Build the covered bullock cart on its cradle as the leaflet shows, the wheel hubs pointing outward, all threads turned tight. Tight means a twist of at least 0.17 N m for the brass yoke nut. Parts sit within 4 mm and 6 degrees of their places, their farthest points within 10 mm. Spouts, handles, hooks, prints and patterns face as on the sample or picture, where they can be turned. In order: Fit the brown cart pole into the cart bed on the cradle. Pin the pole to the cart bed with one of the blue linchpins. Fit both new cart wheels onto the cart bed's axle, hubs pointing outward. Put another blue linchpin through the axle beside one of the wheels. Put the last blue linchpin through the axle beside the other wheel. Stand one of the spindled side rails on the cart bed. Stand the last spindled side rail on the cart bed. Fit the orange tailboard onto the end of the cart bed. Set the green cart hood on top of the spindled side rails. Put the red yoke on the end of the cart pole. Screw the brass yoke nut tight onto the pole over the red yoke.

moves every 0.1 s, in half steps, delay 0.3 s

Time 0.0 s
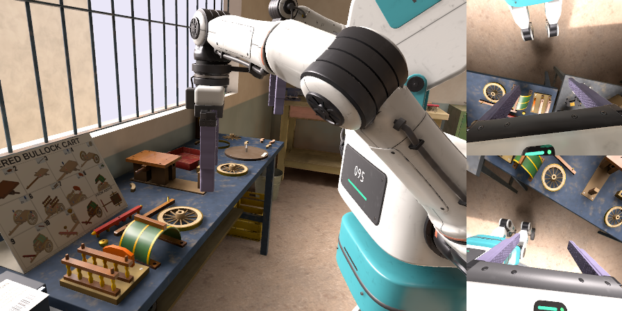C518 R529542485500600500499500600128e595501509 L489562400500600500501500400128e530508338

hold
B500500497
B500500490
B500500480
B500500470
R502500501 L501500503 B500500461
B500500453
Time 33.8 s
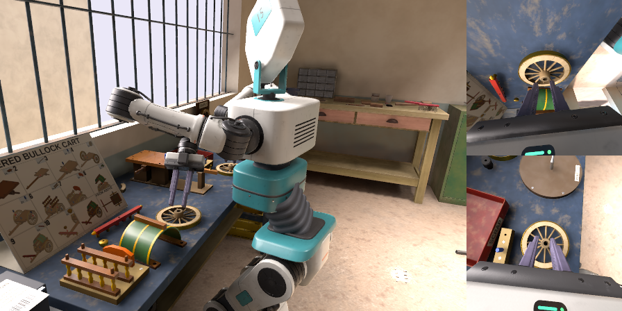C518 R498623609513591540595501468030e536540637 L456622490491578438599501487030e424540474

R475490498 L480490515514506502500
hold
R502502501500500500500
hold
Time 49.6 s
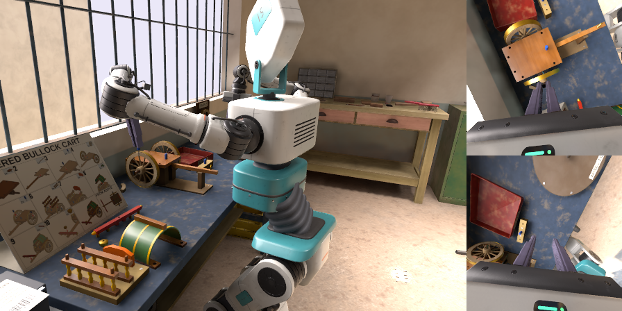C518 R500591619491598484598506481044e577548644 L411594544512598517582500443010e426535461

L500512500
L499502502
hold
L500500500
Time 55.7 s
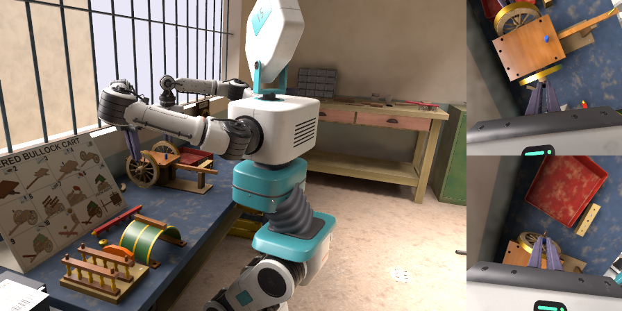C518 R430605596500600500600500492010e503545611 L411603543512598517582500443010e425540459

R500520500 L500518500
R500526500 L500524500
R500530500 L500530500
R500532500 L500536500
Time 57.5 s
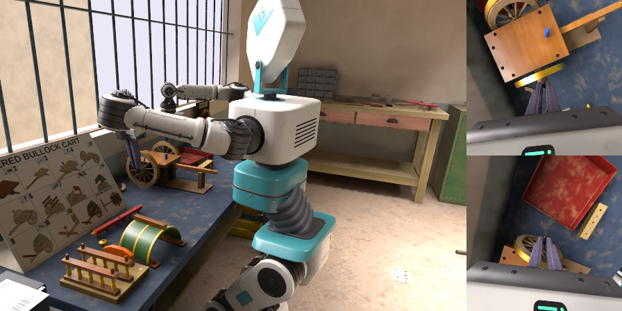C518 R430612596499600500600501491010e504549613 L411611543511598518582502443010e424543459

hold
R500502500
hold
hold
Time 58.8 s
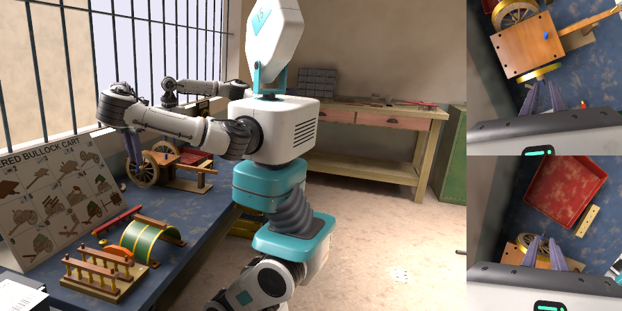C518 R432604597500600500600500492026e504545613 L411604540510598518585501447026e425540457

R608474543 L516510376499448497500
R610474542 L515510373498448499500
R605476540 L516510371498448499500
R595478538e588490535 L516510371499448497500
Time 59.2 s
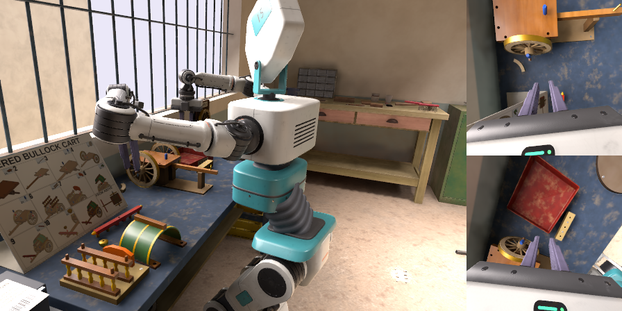C518 R452598605499600500600501492026e520541628 L414604515503598522598501480026e432544432

R570484529e565494522 L513510372499446497500
R545490518 L514510370498446499500
R521498507 L514510370496448498500e595582448
L514510370496448498500
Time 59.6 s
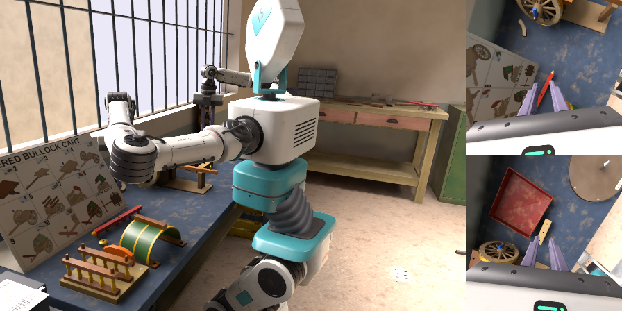C518 R473592614499600500600501492026e541540639 L418606488495597522598500519029e449557409

L514512370499448497500e601550470
L515512367499448497503e611516471
L516510365496446498500e618486471
L515508367496446498500e615462479
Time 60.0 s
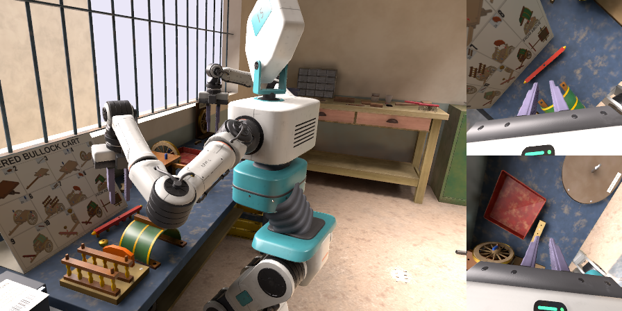C518 R477592615499600500600501492026e546540641 L421608460488597519583500555029e470575397

L513506372496450498500e597464488
L513506381498454499500
L511506411498464499500
L507504444497478501500
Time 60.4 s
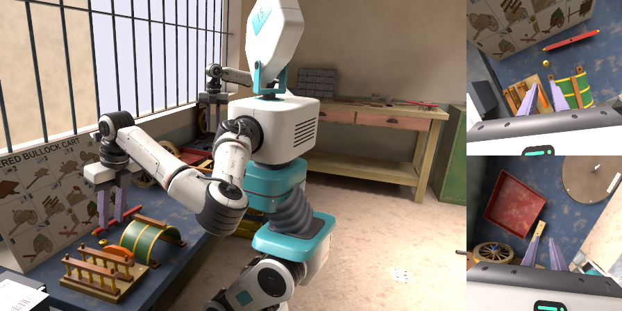C518 R477592615500600500600500492026e546540641 L424610432483598513555499584032e495574392

L502502475497490501500
L501502492
hold
hold
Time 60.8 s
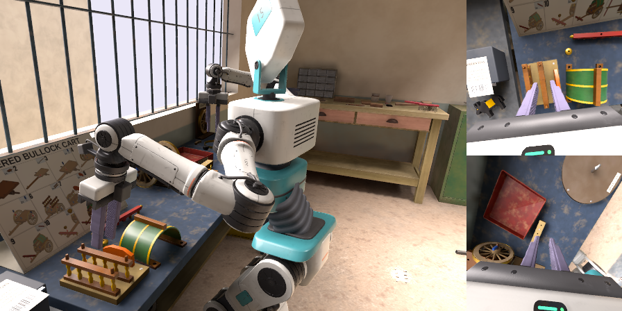C518 R477592615500600500600500492026e546540641 L427611415480598508535500594032e507572392

L500514500
L498530499
L498534499
L500530500
L503522499e503510503
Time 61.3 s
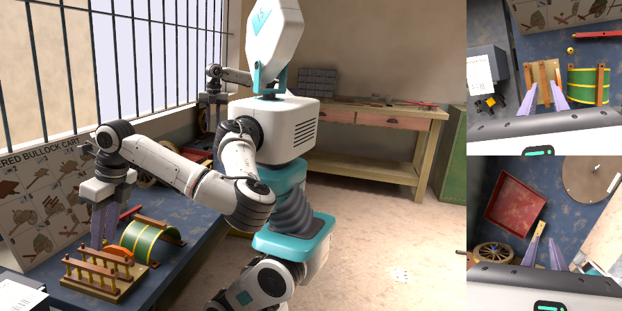C518 R477592615500600500600500492026e546540641 L427613415480598507534500594032e508572392

L501514498
L500506500
hold
L500500500498500499468
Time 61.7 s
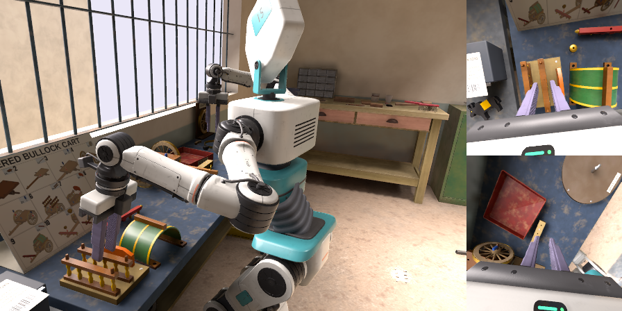C518 R477592615500600500600500492026e546540641 L427619414480598507534500594032e510573392

L500500500
hold
hold
hold
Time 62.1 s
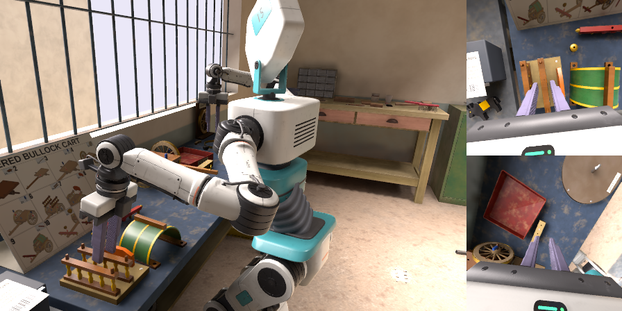C518 R477592615500600500600500492026e546540641 L427620414480598507534500594032e510574392

hold
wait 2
L500492500
L500482500
L500468500
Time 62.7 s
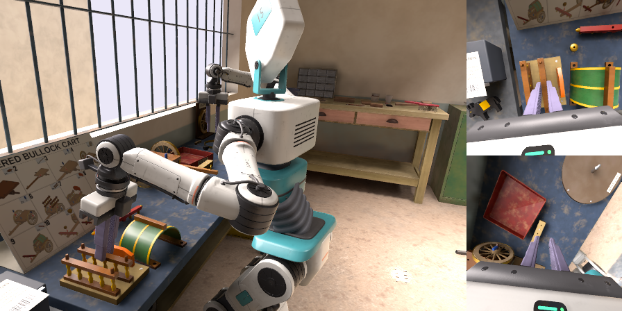C518 R477592615500600500600500492026e546540641 L427620415481598506534501594015e510574392

L498456505
L489444524
L482438547e456458491
L475440572e440440493
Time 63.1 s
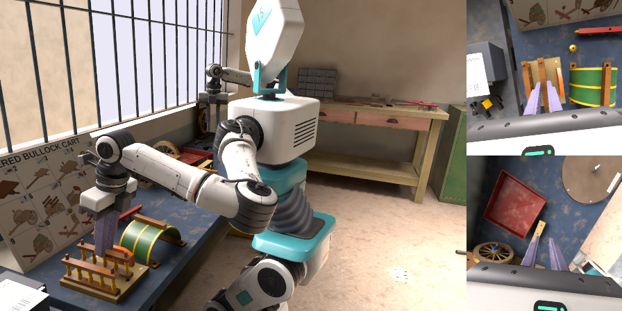C518 R477592615500600500600500492026e546540641 L427616415480598506534501594015e509573392

L473446595e425448497
L477456610
L482464615502500501500
L487470617
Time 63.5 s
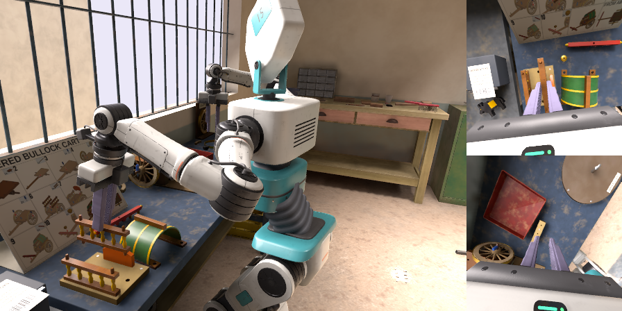C518 R477592615500600500600500492026e546540641 L423603424481598506534501594015e500564391

L489470618
L491474619503500499500
L493478619
L495482620
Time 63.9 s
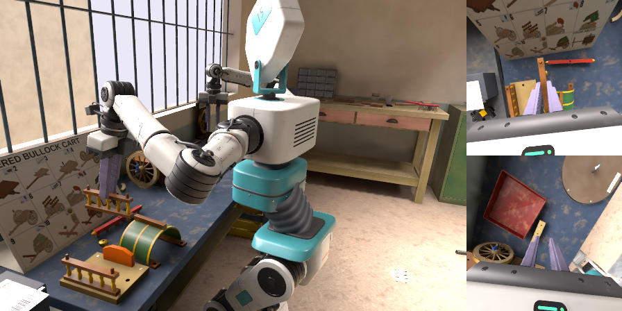C518 R477592615500600500600500492026e546540641 L419595449480598506534501594015e478558393

L497482621
L497480621e398494601
L497480621e416476605
R502500501 L496482623502500501500e436456601
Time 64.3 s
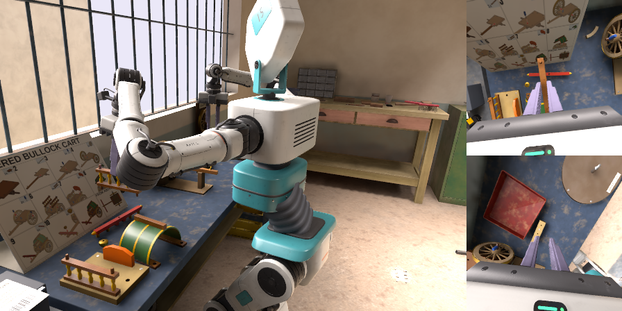C518 R477592615500600500600500492026e546540641 L417590474481598507534500594015e451558407

L496480623e452442597
L497480621e468432593
L497482621e477436595
L497482621e487440599
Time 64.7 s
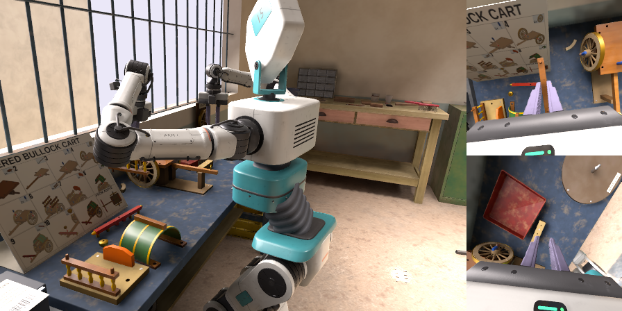C518 R477592615500600500600500492026e546540641 L416586501481598506534500594015e432553430

L498482622e490456605
L501486621e495470609
L504494620e501480610
L510506620e509488609
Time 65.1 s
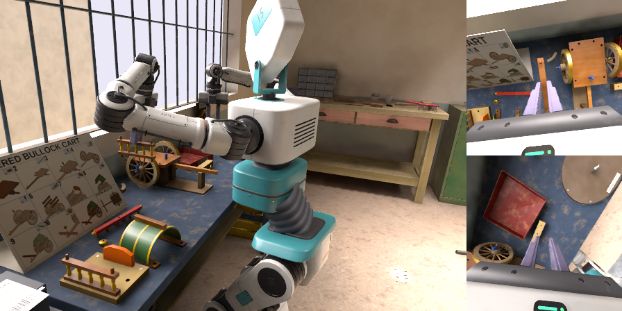C518 R477592615500600500600500492026e546540641 L415581527481598506533501594015e426539452

L517516619
L522524617
L528532613503500499500
L530540601
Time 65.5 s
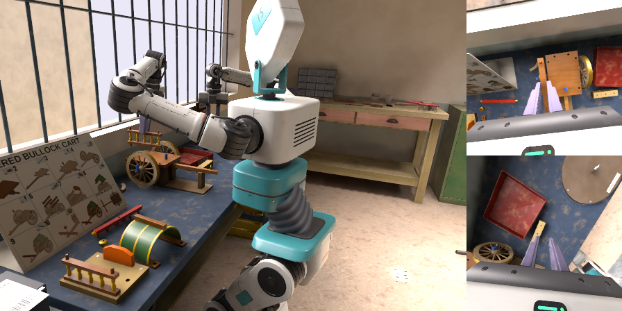C518 R477592615500600500600500492026e546540641 L417580553481598506533501594015e427533477

L530544581
L518538548
L506528516
L499516502
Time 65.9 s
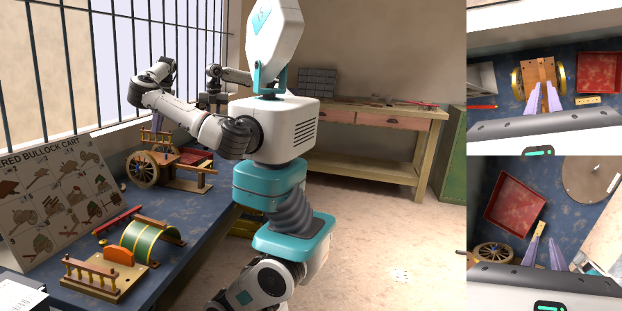C518 R477592615500600500600500492026e546540641 L422586577481598506533501594015e432535499

hold
hold
hold
L501502498
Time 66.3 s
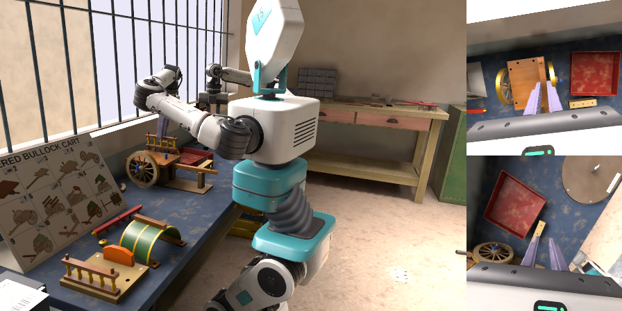C518 R477592615500600500600500492026e546540641 L425592583481598507533500594015e434538504

L501504498
L498508499
L498510499497500501500
L500512500
L502514501
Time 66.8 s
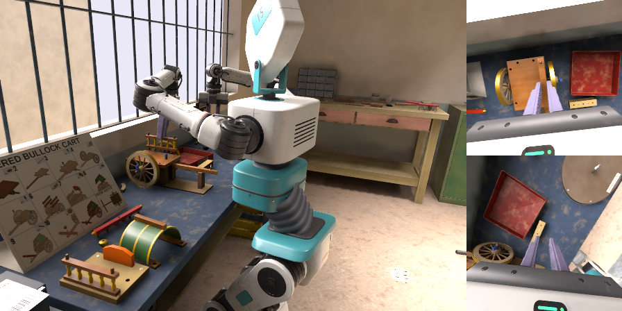C518 R477592615500600500600500492026e546540641 L425593583481598507533499594015e434538504

L500516500
L500520500
L500520500
L500518500
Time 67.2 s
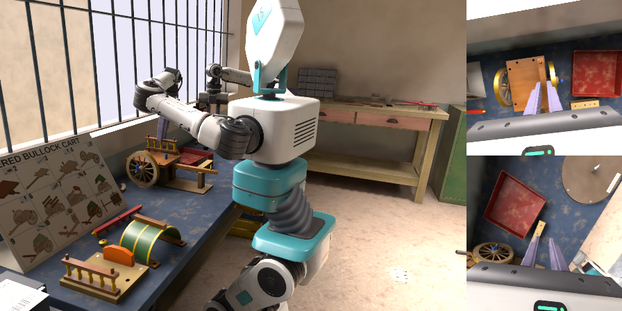C518 R477592615500600500600500492026e546540641 L425595583480598506533501594015e434539504

hold
hold
L500514500
L500516500
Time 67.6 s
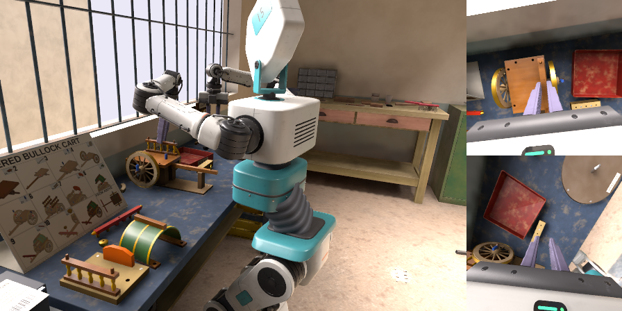C518 R477592615500600500600500492026e546540641 L425598583480598506533501594015e433540504

hold
hold
L501510498
L501504498500500500510
L501504498500500500504
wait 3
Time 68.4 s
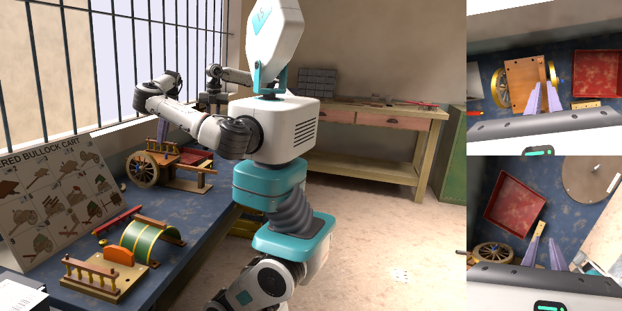C518 R477592615500600500600500492026e546540641 L425598583480598506533501594015e433540504

hold
L500498500
hold
hold
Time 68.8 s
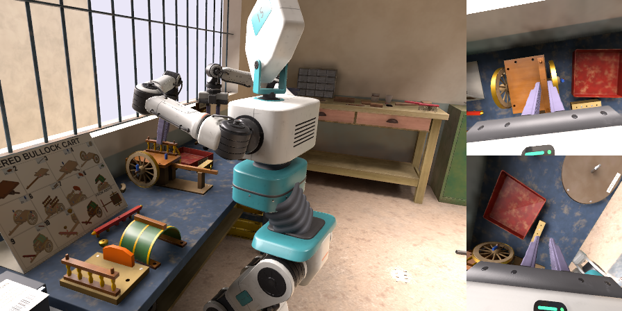C518 R477592615500600500600500492026e546540641 L425598583480598506533501594019e433541504

hold
L499490502
L500478500
L500466489
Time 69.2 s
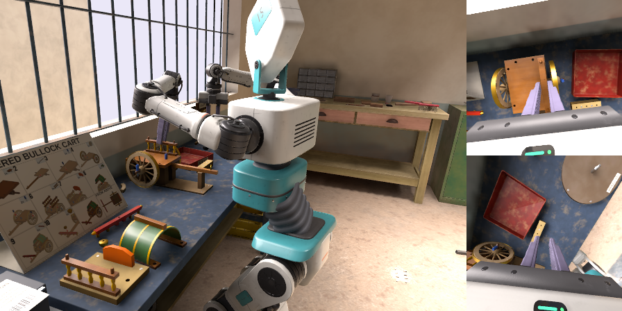C518 R477592615500600500600500492026e546540641 L425598583480598506533501594019e433541504

L500464471
L497480437
L498498405500500500503
L498510385
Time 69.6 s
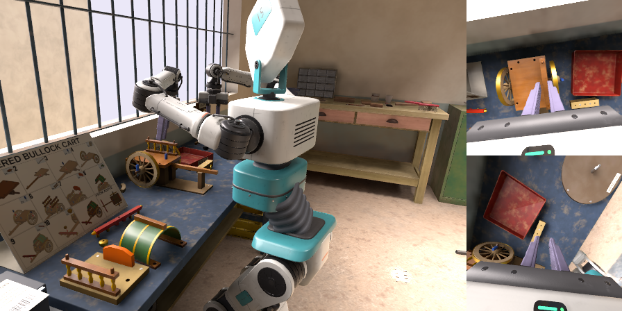C518 R477592615500600500600500492026e546540641 L425593581480598507533500594019e433539503

L498514377
L498516377
L498516377
L499516375
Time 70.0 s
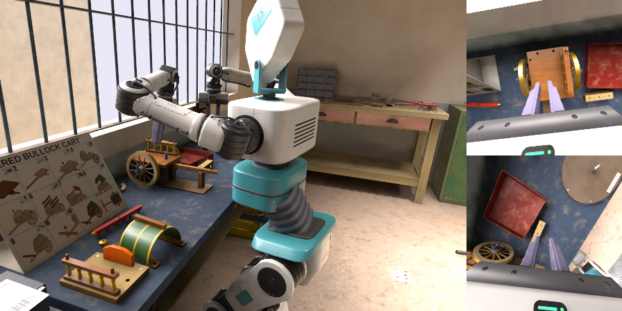C518 R477592615500600500600500492026e546540641 L424592560480598507534500594022e427538486

L499516375e511520376
L499516375e523522375
L499516375499500497503e536528376
L498516377
